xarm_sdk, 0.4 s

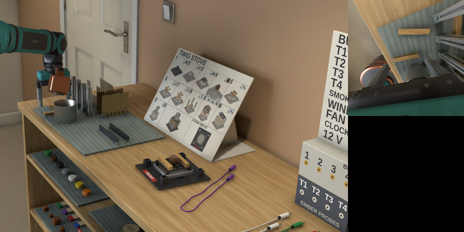R 632 250 61, 0 0 -100, 91 -42 0, 94. Base. Camera -669 -1296 795, 74 56 -36, 62 -79 4
arm.set_servo_cartesian([631.6, 250.3, 60.9, -179.9, 0.0, 64.9])
arm.set_gripper_position(724)
base.move(0.0, 0.0, 0.0)

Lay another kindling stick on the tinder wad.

arm.set_servo_cartesian([632.2, 251.6, 29.6, -179.9, 0.0, 64.9])
base.move(0.2, 0.0, 0.0)
